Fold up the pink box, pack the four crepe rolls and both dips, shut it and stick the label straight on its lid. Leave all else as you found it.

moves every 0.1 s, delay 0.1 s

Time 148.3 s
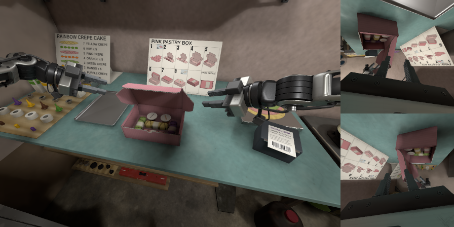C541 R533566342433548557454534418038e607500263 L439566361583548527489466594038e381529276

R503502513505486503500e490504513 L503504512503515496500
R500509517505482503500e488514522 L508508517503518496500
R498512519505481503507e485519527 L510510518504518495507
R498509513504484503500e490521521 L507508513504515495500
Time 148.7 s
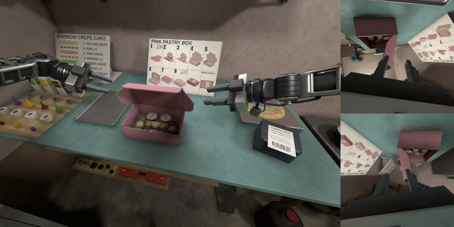C542 R534569349419541542474539412052e601504272 L442568367591541507510462592052e393532292

R498504506503489502500e497518511 L504504507502510497500
R499501502e500510505 L502501503501505499500
Re500503502
R500500500500500500500
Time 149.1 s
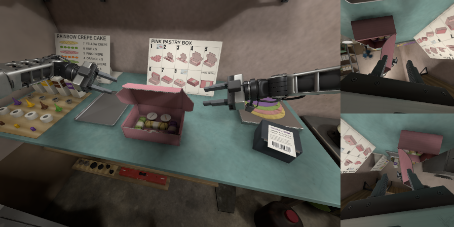C541 R533570351415539535482541410052e601509275 L443569369592538499518459589052e401535300

hold
hold
R493499505 L508500501499500500500
R485498509499500500500 L516499501498500500500
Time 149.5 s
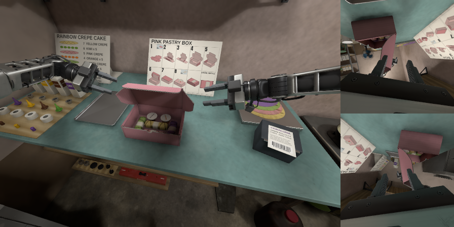C541 R533570351415539535482540410052e600509275 L443569369592539499518459590052e400535300

R481499508498500501500 L521499500
R480500503 L520500496499500501500
R480503495499500500500 L517503488
R478506488499500500506 L515506481500499500506
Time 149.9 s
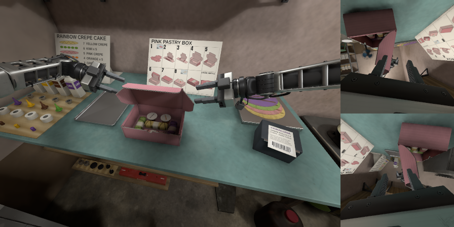C541 R525570354414539534482539410052e596509279 L452569368592539498519461590052e400534299

R476506489500500500500 L517506480
R475505492 L520505482
R474504496 L523504487
R475503499 L523503490
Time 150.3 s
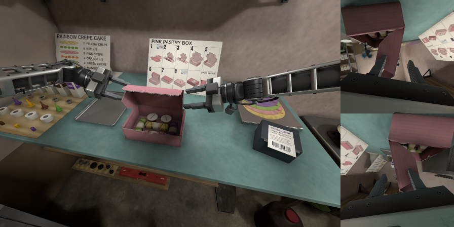C541 R514572350414539533482538409058e594510280 L460572360592539499518461590058e393533293

R479501504 L523502495
R485498508500501500485 L520501501499500500485
R493497507 L514498505
R499498504500500500476 L509496507500500500475
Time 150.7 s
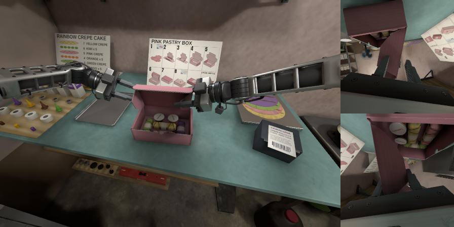C541 R506572352414539533482538409043e589511284 L469572359592539498518462591043e395533294

R501499502 L506497505
hold
L501499501
R499501499500500500494 L501499501500500500489
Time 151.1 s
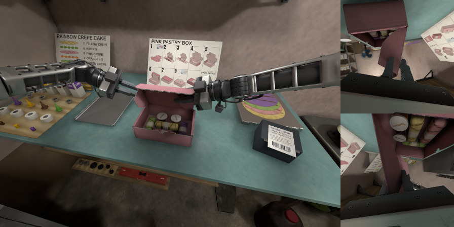C541 R507571352414539534482538409023e588511284 L470571360592539498518462591019e396533296

hold
R499501499500499500500
L500500499
hold
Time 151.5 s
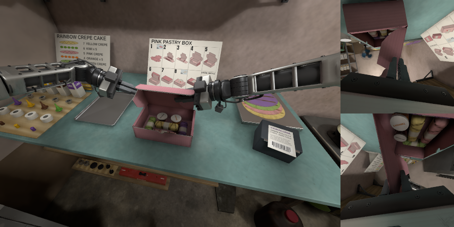C541 R507571353414539534482538409018e588511284 L470571361592540498518462591006e396533296

R499501499 L499501498
R499501499500500500505 L496502496500500499522
L489503495
R500500500500500500496 L480504496500500500540
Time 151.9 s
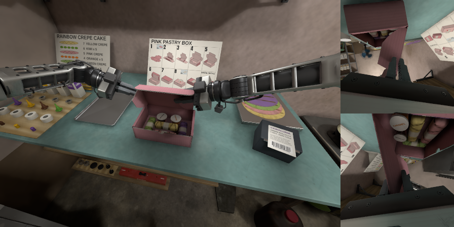C541 R506572352414539533482538409023e588512284 L468572359592539498518462591028e394533294

L471502501
L464499506500500500510
L460494508
L461487506500500501500
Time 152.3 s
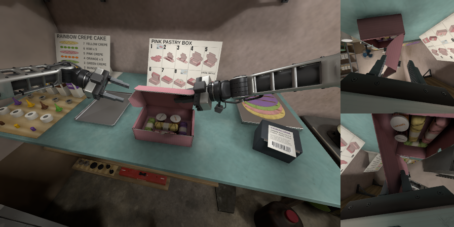C541 R506571352414539533482538409019e588511284 L455572360592539498518462591058e393534292

Re500500500 L472470502500499504500e494484493
L488454498500497509500e491473487
L508449493501494520500
L525455490501492529500
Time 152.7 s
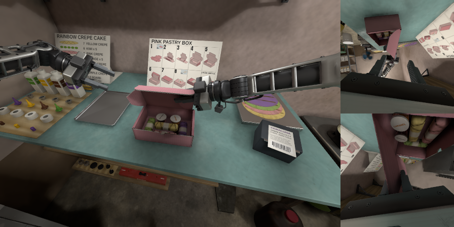C541 R506571352414539533482538409019e588511284 L446557361587549501519464591058e390528289

L542472489502490534500
L555490488502488537505
L559499489502488538500e544447521
L556502490502488537500e562445524
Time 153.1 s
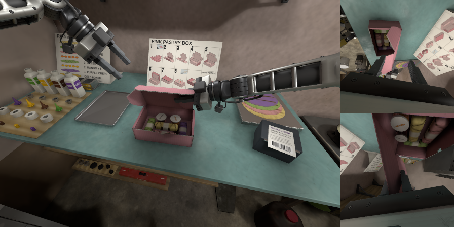C541 R506571352414539533482538409019e588511284 L466546355550586514522472593063e394511289

L547503491501489531500e566455520
L537503492501492524500
L523501495501495514500
L511501498500498505500
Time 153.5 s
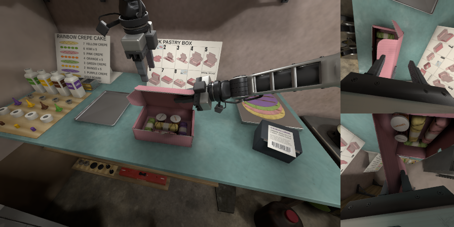C541 R506572352414539533482538409019e588511284 L485548352506598520520479596063e421491297

L503500500500500501500
hold
hold
hold
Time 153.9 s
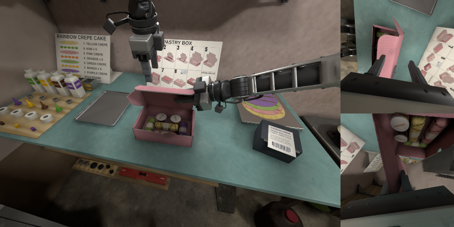C541 R506572352414539533482538409019e588511284 L487548352504598521519479596063e426490298

L486499503500502494500
L470498507499504487500
L456498512499506477500
L450499515499509468497
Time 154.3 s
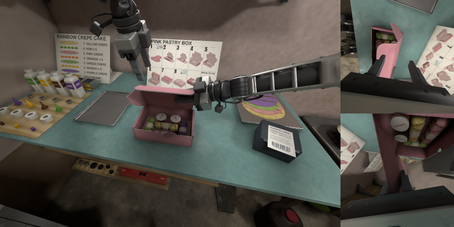C541 R506572352414539533482538409019e588511284 L475547355524595519520476595063e409498295

L448508518499512461507
L451519522499513458506e462556487
L464532522499512460500e485549501
L480540519500510463500
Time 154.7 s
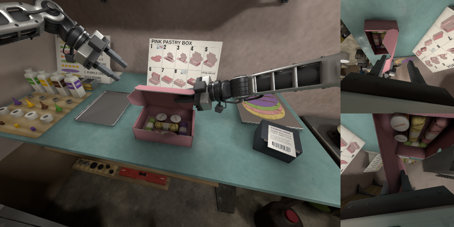C541 R507571352414539533482538409019e589511284 L457552362571569509520467592057e393516290

L493541512500507473500
L502535506501505483496
L512520501501503491500
L518507499
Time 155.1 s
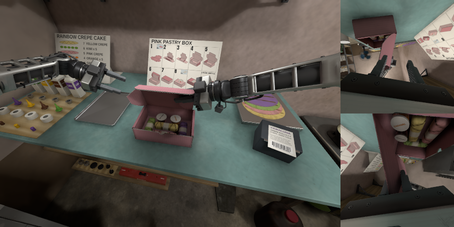C541 R506571352414539533482538409019e588511284 L455569367592539501516460590053e396534296

L521501496
L520501494
L518503489
L517506483500500500504
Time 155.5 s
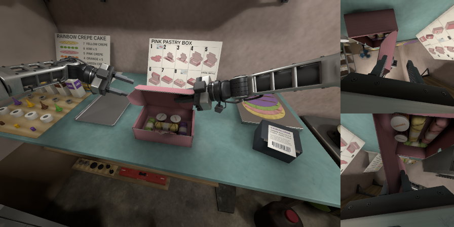C541 R506571352414539533482538409019e588511284 L463570365592538501516460590053e396535296

L518507481e491497491
L520506483
L522504486
L525504489
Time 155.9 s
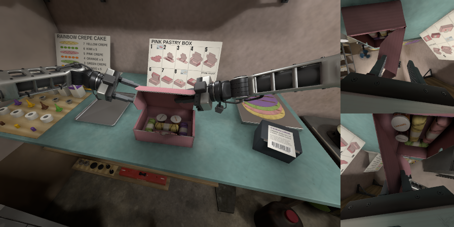C541 R507572352414538533482538409019e589512284 L472572357592538501516460590057e393534292

L522501496
L519498502500500500483
L514497506
L508496507500499500475
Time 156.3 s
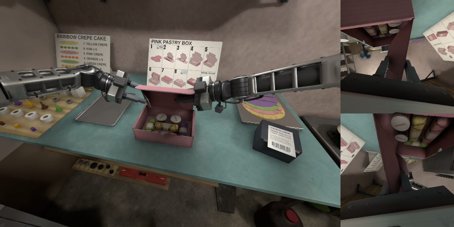C541 R507572352414538533482538409019e589512284 L480572357592539501516460590040e395534295

R499501500 L502497505
L498499502500500500492
L490499503
L482500504500500500497
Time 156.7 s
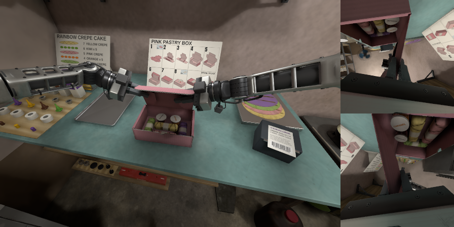C541 R506572352414538533482538409019e588512284 L480571358592539500516460590008e396534296

L477500504
L476501505
L482501504
L490501502500498500503
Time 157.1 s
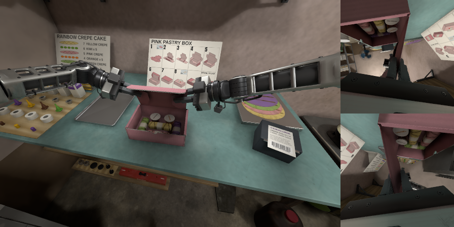C541 R506572352414539533482539409019e588512284 L473571359592539500517460590007e395534294

L494502500
L495502498500499500521
L487503496
L478503496500500500519e492498492
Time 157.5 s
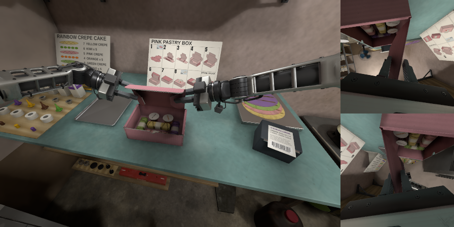C541 R506572352414539533482538409019e588512284 L470572359592539501516460590031e393535293

L469502500e494498494
L463499505500500499508
L462493506
L464484505500500501500
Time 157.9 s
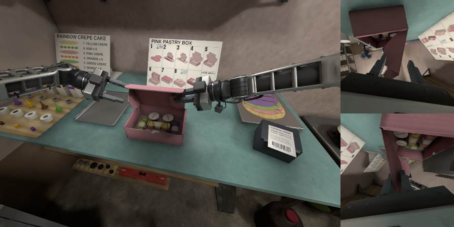C541 R506572352414539533482538409019e588511284 L455572359592538501515460590058e390534290

L474468501500499505500
L487454497500497511500
L509451492500494520500
L528457490500491529500e500464494
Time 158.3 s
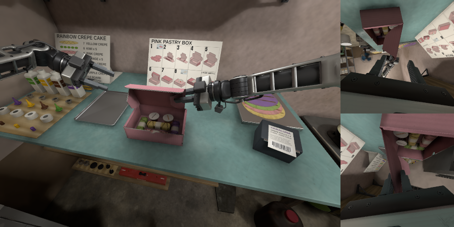C541 R507572352414539533482538409019e589511284 L448554358584554505518463591058e387526285

L545474489500489535500e513458506
L556491489500488538505e530453519
L559501490501487538500e548448528
L556502491501488537500e565447529
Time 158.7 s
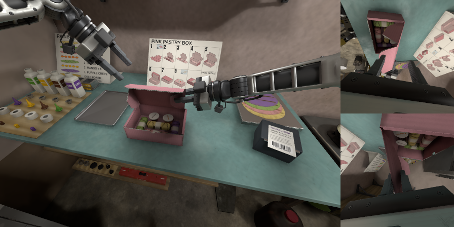C541 R506571352414539533482538409019e588511284 L467547354547587516520472594063e393512288

L546502492500490530500e568457524
L536502494500492522500
L522502497501495513500
L510501498
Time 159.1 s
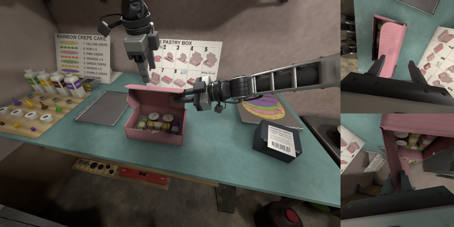C541 R506572352414539533482538409019e588512284 L486548351506598520517479596063e421493299

L502500499500500501500
L500500500
hold
hold
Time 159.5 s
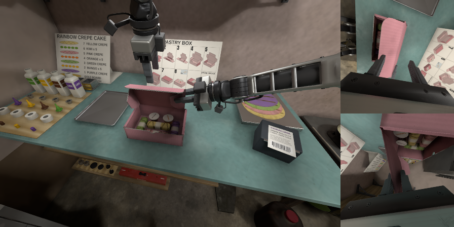C541 R506572352414539533482538409019e588512284 L487548351503598521517479596063e425492299

L501503501
R500500500501499499500 L503507501
R500501500 L504514500
R499501499503499500500 L504520498
R499504495507500499500 L501522491
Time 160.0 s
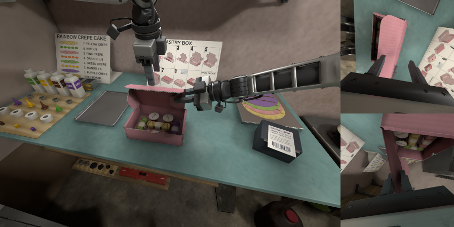C541 R506572352414539533484540410019e589512284 L489553351503598521517479596063e426494301

R498506491512500498500 L497522484501500499500
R498508490515500497500 L496522481502500499500
R498509490516500497500 L496523481503500500503
R498509490517500498500 L497525482502500500503e493501497
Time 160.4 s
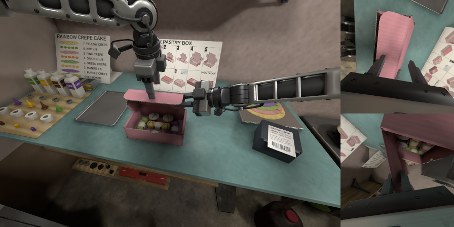C541 R506574349415536538485554417019e595518282 L488561345504597522517477596063e422495300

R499510490517500498500 L497525484502500499497e495502499
R499509492515500497500 L498524490502500499500e498504501
R499508494513500498500 L499523496503501500500e500505503
R499507495510500499500 L500520500506501500500e498509505
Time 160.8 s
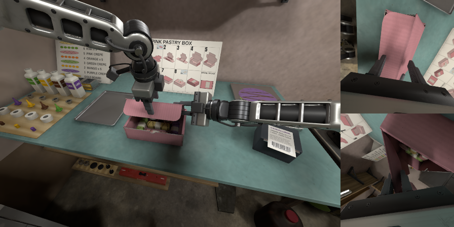C541 R505579344417528547489575435019e605540277 L487573338505596527517473595060e420496300

R500506496508500499500 L500515501510500498493e494511504
R499505497507500499500 L499511502516499497500e492511502
R499505496506500499500 L500508503520500497494e492514503
R499506496508500499500 L500509502520500497500e495516506
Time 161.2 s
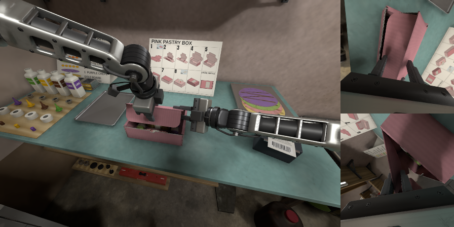C541 R505581343417524550490582444019e606547274 L487578338507591540516459590053e418500301

R499508496510499499500 L500510501519500496490e500512506
R499511495513499498500 L500514498514500497494e503513507
R499512495515500497500 L500516494507500499500e502517508
R499509497511500498500 L499512493498500501500e499510504
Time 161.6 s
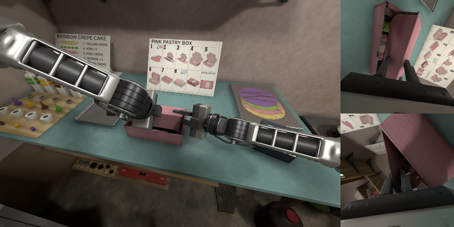C541 R504585341418518554493591460019e606562268 L486584337511576563514435575041e417508305

R499505498506500500500 L499505494490500502500
R500502499 L499502493484500503500
R500501500501500500500 L498501492482500503510
R501500499 L498501493482500503500
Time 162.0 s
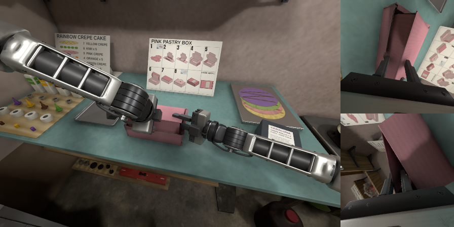C541 R504587340418514555494594467019e605566266 L486586335509584553515446583041e417507304

R504500498 L499500495483500503508
R510498495e509492495 L500500497489500502500
R517497491500500500505e514489491 L501500499496500500504
R522496488e518488486
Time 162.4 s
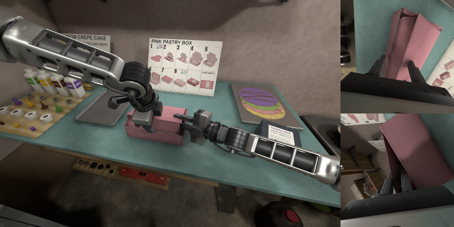C541 R506587339418514555494595468019e607565264 L486586333506594533517467593060e417506304

R525496485499500500500e520486483 L500501500
R527494484497501500500e522480482 L500503499
R527494484492502499500e521474484 L500504498499500500500
R523492490482505497500 L500504498498500501500
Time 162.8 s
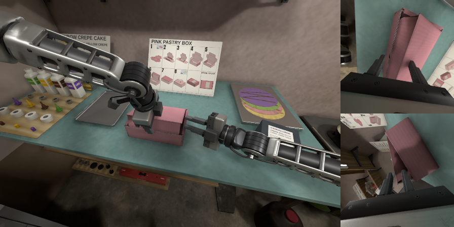C541 R517585333418515556494594466024e616559257 L486586332506594533517467593064e417506304

R518492497473509495500 L500503498498500501494
R515493499468510494500e503448510 L500502499499500500500
R513495499467510494500e498448512 Le500500500
R512495499465511494500e495460511
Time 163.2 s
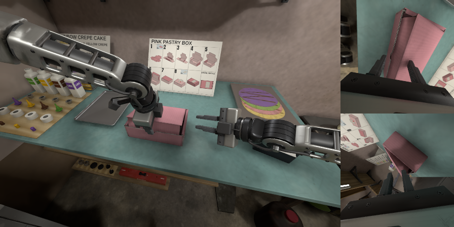C541 R527582330428544554493573431024e620535258 L486588332505595531517469593058e417507304

R512495499462512493500e491475513
R511494498460512494500
R509494498464511495500
R507495498472508495500
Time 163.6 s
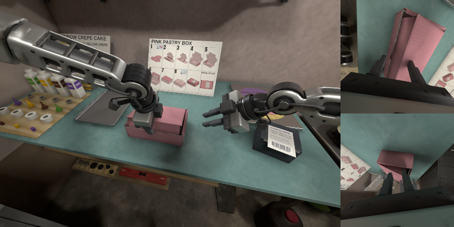C541 R531580329440572534484531406024e617527263 L486588332505595531517469593058e417506304

R503498499485504497500
hold
hold
hold
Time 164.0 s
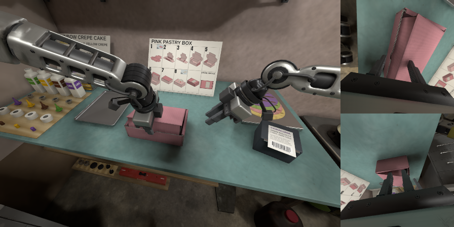C541 R533578329445582519478507403024e613524267 L486588332505595531517469593058e417506304

L499502500497500500500
L499503500494501501500
L500505500492502502500
L500506500492502502503
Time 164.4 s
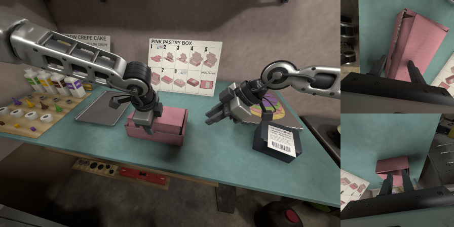C541 R533578329445582519478507403024e613524268 L485588332505597525518474595058e417507304

L500506499492502501500
L500506499492502501497
L500507499493502501500
L500507499495501501500
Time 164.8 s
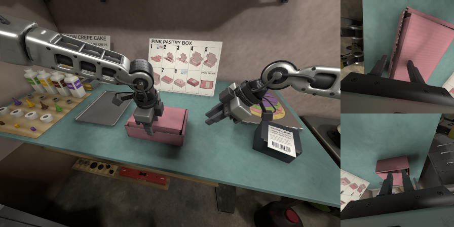C541 R533578329445582519478507403024e613524267 L485591331503599514521486597055e419509306

L500506500496500501500
L500506500496500501500
L500505500497500501500
L500503500497500501500
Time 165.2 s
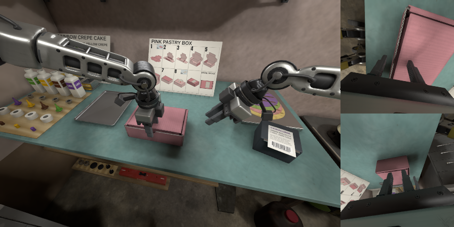C541 R533578329445582519478507403024e613524267 L485593331502600507522493597055e420511307

L500502500
hold
hold
L498486501
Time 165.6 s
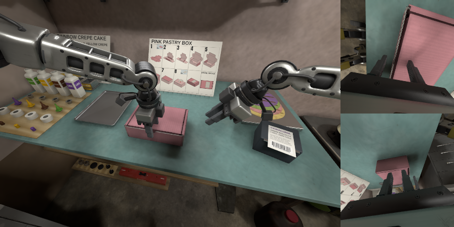C541 R533578329445582519478507403024e613524267 L485594331501600505522495597055e421512308

L494471504500500500503
L483464513500500500503e485486488
L470465522499500500490e480489486
R500500500 L460472530
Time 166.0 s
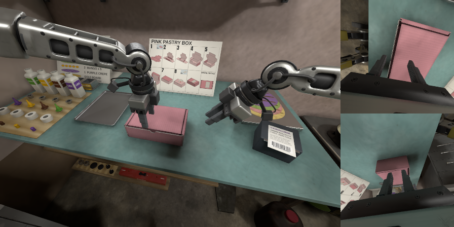C541 R533578329445582519478507403024e613524267 L478580337501600505522495597052e414507303

L454482535498500500490
L451488536498500501500
L452490535498499501496
L458492531
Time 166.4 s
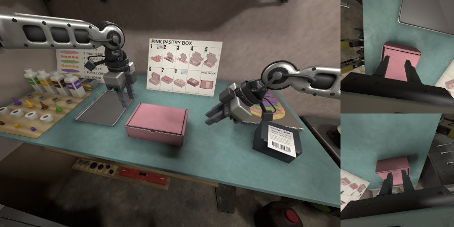C541 R533578329445582519478507403024e613524267 L460574350501600502522498598038e408509300

L466494525499500501490
L477496517499500501500
L487497510e503497501
L495499504500500501500
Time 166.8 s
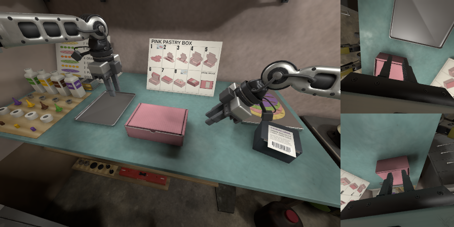C541 R533578329445582519478507403024e613524267 L446571360501600500521500598028e407511300

hold
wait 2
L500500500
B499500499
B494500491
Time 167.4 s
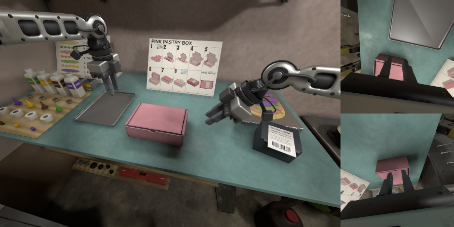C541 R533578329445582519478507403024e613524267 L446571360500600500521500598028e407510300

B486500476
R501499499 L501499499 B476501459
R502499498 L502499499 B467502446
B462502438
